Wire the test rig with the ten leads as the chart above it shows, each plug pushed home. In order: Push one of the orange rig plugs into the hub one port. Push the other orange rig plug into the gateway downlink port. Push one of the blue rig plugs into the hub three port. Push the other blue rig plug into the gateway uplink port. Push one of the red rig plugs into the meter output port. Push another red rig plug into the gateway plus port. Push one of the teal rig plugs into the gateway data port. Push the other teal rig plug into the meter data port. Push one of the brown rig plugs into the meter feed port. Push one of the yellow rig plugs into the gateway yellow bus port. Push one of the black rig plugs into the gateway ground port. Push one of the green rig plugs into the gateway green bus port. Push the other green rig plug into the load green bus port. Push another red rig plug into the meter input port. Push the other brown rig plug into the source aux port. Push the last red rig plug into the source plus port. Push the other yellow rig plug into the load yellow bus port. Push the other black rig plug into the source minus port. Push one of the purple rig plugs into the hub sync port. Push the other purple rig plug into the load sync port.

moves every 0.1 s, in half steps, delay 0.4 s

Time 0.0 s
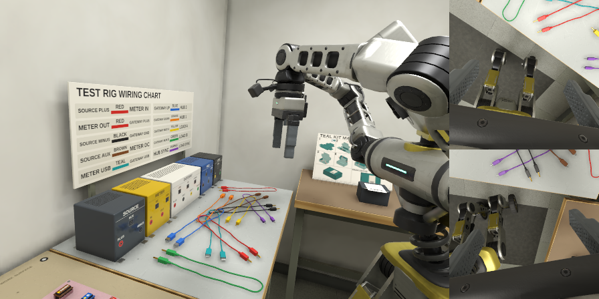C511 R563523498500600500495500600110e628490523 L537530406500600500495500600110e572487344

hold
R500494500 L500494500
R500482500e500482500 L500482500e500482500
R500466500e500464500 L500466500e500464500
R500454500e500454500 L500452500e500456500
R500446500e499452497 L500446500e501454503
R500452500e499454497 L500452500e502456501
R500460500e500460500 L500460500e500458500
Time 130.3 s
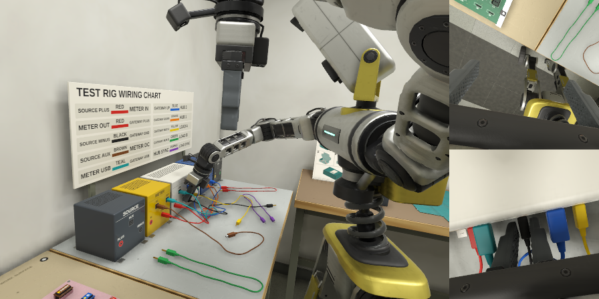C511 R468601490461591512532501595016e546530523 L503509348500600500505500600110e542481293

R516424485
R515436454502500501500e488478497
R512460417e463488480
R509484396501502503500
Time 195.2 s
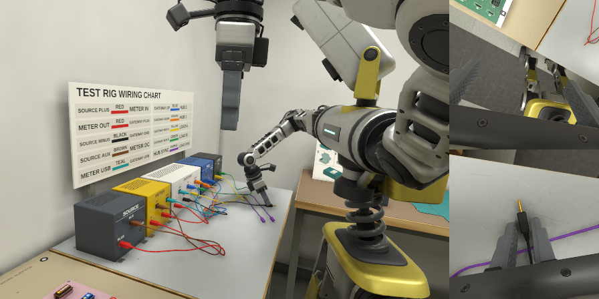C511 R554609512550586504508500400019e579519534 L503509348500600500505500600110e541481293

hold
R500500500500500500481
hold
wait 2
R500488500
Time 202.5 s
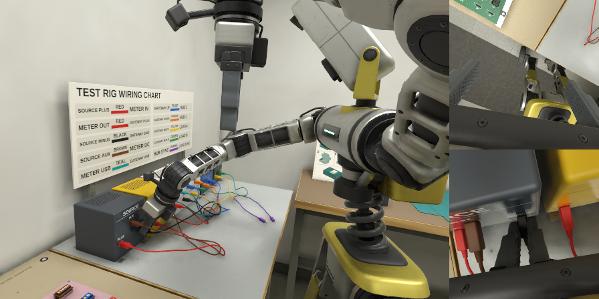C511 R446601427454587516533500594011e514539475 L503509348500600500505500600110e541481293

R503496499
R505478498e497484507
R511454496e496474514
R518432495e494466517
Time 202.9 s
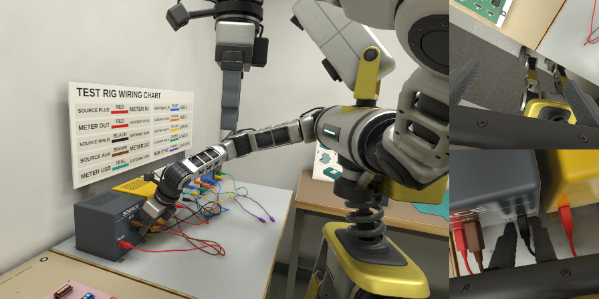C511 R446601427453587517533500594021e514539475 L503509348500600500505500600110e541481293

R529422500500498500500
R551438519500488500500
R574462541500474500500
R586484558500458500500
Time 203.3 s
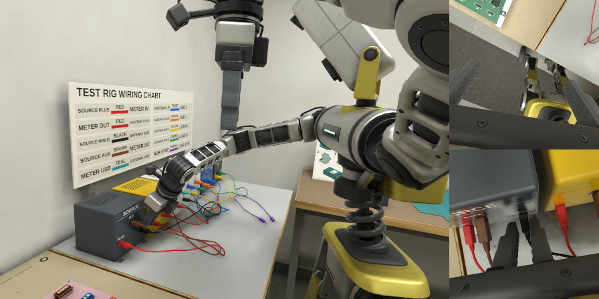C511 R448594426453587517533500594016e514536476 L503509348500600500505500600110e541481293

R590496562500446500500e569484623
R594504564501440498500
R595506562501438498500
R597508563501438498500
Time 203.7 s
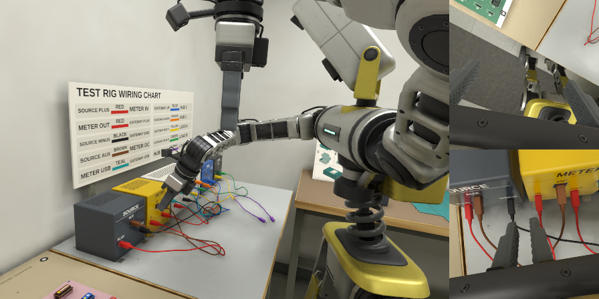C511 R461582432451586510519500598016e516531489 L503509348500600500505500600110e541481293

R597506563500440500500
R597504563498440499500
R597504561499440497500
R594504559500440500500
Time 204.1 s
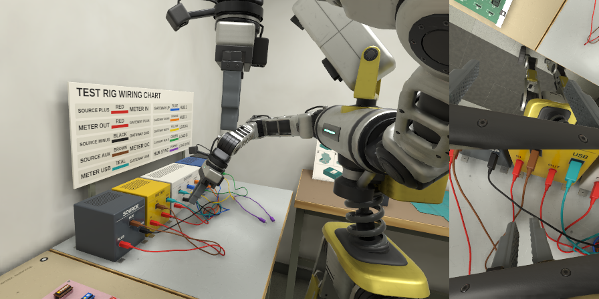C511 R481583446451587488475499597016e534527515 L503509348500600500505500600110e541481293

R589504559500442500500
R587504559500444500500
R589504559500444500500
R593504561500442500500
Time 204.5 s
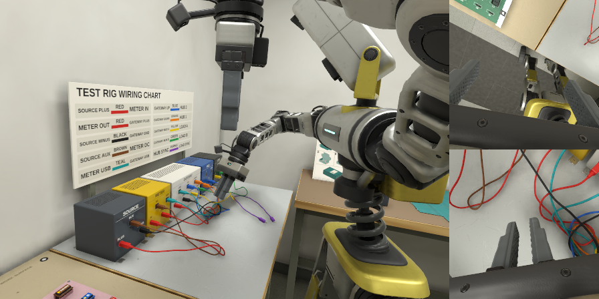C511 R502583459462587468436500576016e563522531 L503509348500600500505500600110e541481293

R596504565500440500500e590482487
R596506565500440500500e576488483
R595510562500442500500e561486482
R582522552501448498500e538488489
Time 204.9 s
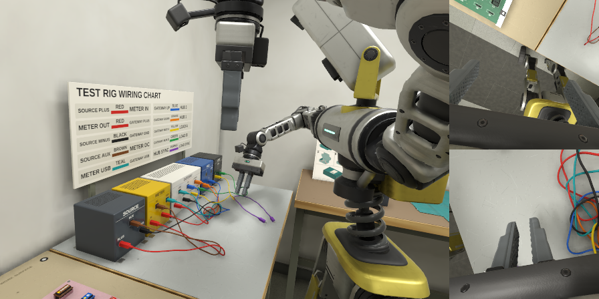C511 R524584474480586453408500539016e594513534 L503509348500600500505500600110e541481293

R565534535501456498500e513498495
R543538520503466499500e499498502
R524532509502476501500
R510520502500486500500
